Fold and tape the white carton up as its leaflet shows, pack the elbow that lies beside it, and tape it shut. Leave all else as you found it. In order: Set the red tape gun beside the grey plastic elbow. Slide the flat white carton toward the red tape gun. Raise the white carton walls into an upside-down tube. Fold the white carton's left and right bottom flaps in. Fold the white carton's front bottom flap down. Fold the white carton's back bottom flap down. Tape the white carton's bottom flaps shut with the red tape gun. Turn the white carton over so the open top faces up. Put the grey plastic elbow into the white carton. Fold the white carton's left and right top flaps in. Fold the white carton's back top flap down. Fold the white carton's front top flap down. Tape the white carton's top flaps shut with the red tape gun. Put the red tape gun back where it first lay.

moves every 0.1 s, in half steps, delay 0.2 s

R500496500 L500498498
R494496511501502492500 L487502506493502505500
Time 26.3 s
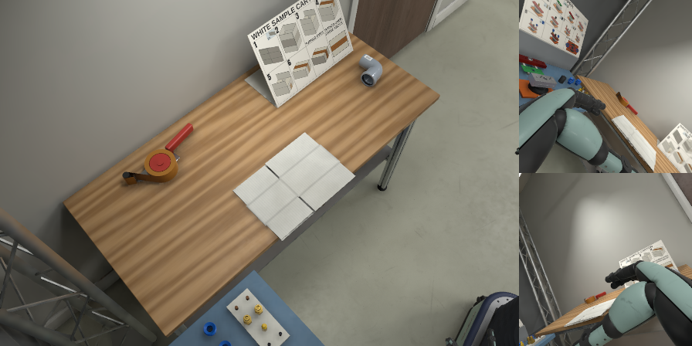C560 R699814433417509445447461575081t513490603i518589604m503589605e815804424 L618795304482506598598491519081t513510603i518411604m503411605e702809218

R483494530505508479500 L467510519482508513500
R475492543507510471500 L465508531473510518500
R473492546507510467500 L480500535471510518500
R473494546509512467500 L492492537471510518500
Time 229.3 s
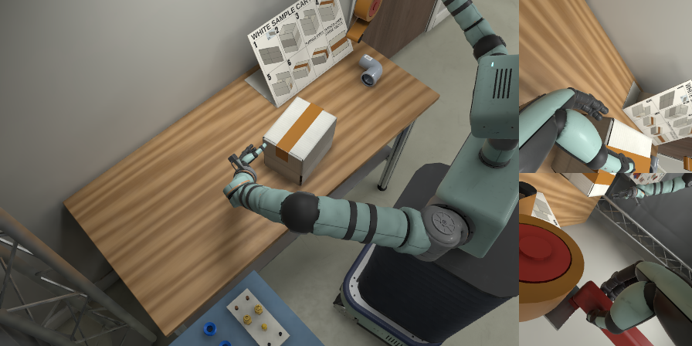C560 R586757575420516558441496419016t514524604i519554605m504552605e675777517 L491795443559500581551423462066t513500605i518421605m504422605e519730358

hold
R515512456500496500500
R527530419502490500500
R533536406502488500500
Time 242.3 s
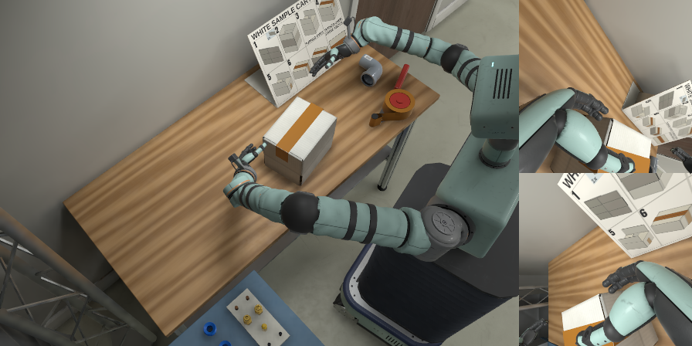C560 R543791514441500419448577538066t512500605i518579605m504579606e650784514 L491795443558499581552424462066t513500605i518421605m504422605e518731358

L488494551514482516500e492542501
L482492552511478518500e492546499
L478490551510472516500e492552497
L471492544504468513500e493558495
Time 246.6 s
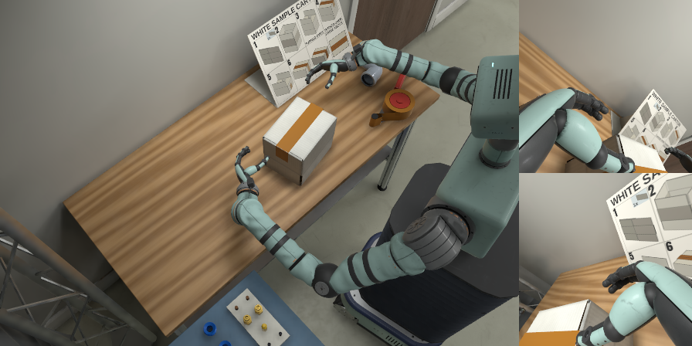C560 R541804510444520419423523559066t512500605i518579605m504579606e652800505 L490802440559500581578476443066t513500605i518421605m504422605e538807343

R500518490527498520500 L518528517518500527500
R504520484527498520500 L519524509520500527500
R507520479527502520500 L522522501520500525500
R510518477525504520500 L525522498518500525500
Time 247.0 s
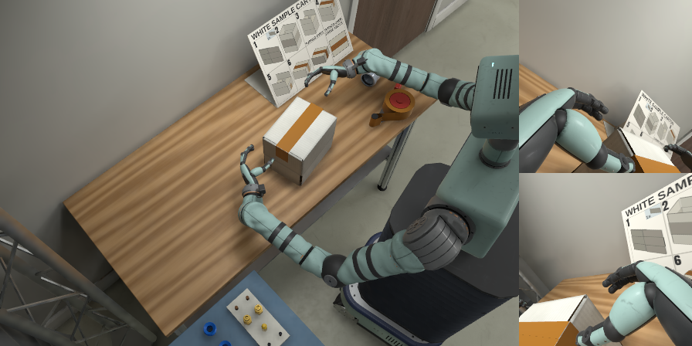C560 R541809508442528423420499560066t512500605i518579605m504579606e652807499 L494809444559500581581501441066t513500605i518421605m504422605e546814351

R512520476525502520500 L525522496518500527500
R510522475527502520500 L525520498520500527500
R510520477527504522500 L522520499520500525500
R510520477527504522500 L523522497520500525500
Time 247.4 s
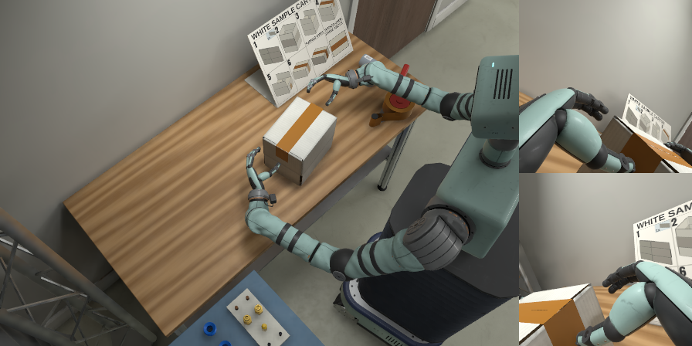C560 R543814504436533430423474558066t512500605i518579605m504579606e654815490 L499815444559500581578526443066t513500605i518421605m504422605e552818357

R510520475525502520500 L523520497520500525500
R510520475525502520500 L523520497518500525500
R508520477525502520500 L524520500516502525500
R498512475516502513500 L523510510510502516500
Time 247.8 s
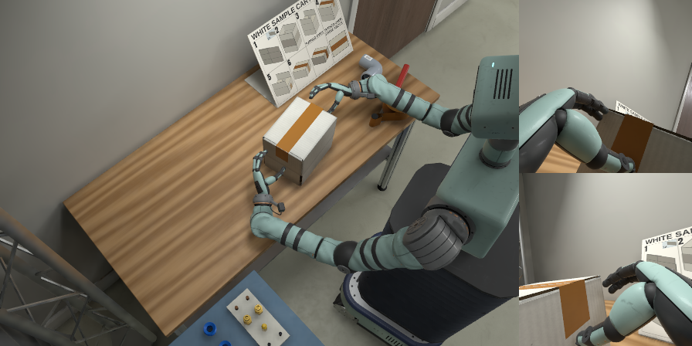C560 R544819499429535439431451553066t512500605i518579605m504579606e654822479 L504820444559499581571549449066t513500605i518421605m504422605e556819363

R488502474 L519500519
R489496482 L514498516
R494496489e499496508 L509496507500500500500
R497496491e502496512 L507496505
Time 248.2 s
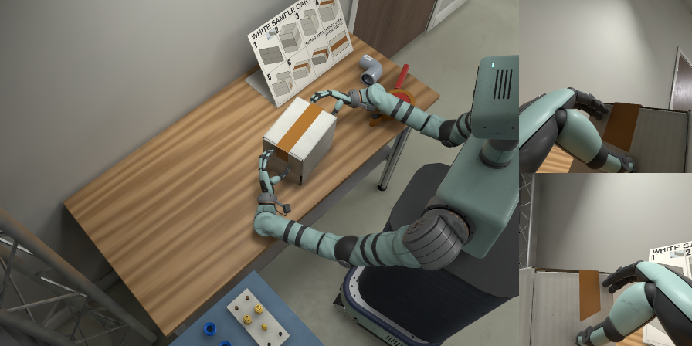C560 R543822494426535443435441548066t512500605i518579605m504579606e652825471 L508822447559500581565559452066t513500605i518421605m504422605e557818367

R498496490e500496510 L509496505
Re497498508 Lm500499501
R495498491 L507496505
Rt502500500i502498501
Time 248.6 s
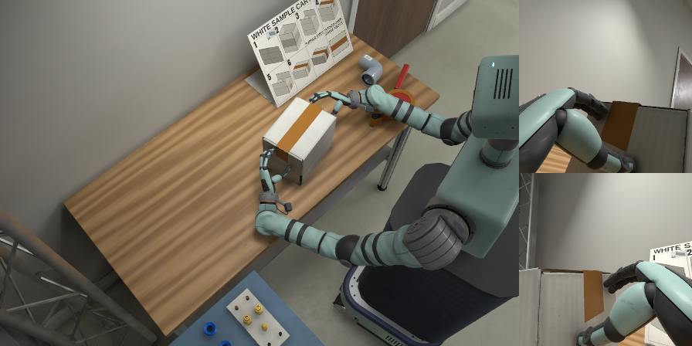C560 R543822493425535444436441549067t511500605i516580605m504579606e653825472 L508822447559499581566559453066t513500605i518421605m503422604e558819368

Lt500501500
Ri503497501
Rt503499500i503497500 Lm501499502
R497496491i504497500
R497488491 L509486507
R495478491 L509476507t501501500
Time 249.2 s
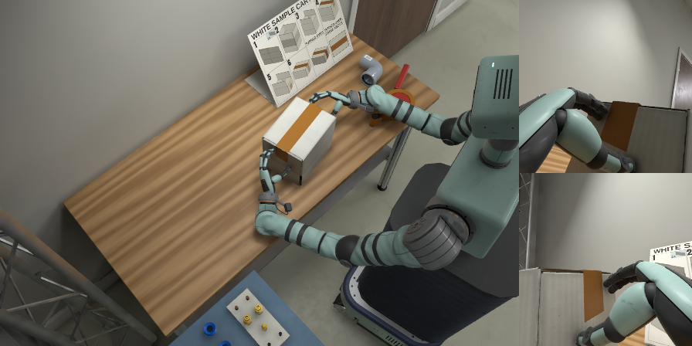C560 R542822493425535444436441549067t512500604i517580605m504579606e653825472 L508822447558499581566559453066t512500605i518421605m503421605e558819368

R495474491i503497501 L509472505
R495472491501496496500 L509472507498504500500
R488474498492496487500t502500500i503496501 L502474512492504489500
R481478503483496477500t502500500 L495476519483504477500
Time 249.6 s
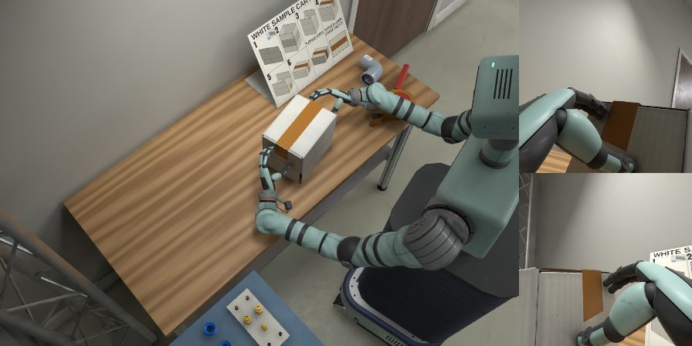C560 R542818494425535444436441549067t513500604i518580605m504579606e654824474 L508818447558499581566558453066t513500605i518421605m504421605e559820367

R477478507480496471500 L493478521478502472500
R477478507480496471500 L493478521478502472500t500499500
R479478507480496471500i502495501 L492476523478504472500
R479478507478496470500t501501500 L492476523478504472500t500499500e469486481
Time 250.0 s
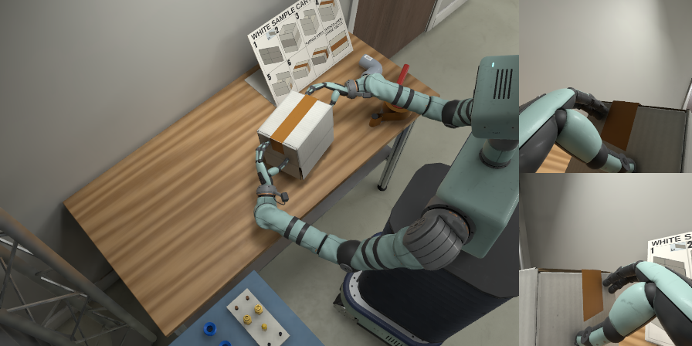C560 R539813496432539439427460555068t514499604i518580605m504579606e655818485 L505814450558499582575540447067t513501605i518421605m504421605e558820364

R479482507478496470500i502494501 L493482521478504472500m500501501
R479488505478496472500t500501500 L493486521480504473500
R484492501479496479500t499501500 L495490519480502473500
R488496498482496485500t499500500i502494500 L500492516480502473500
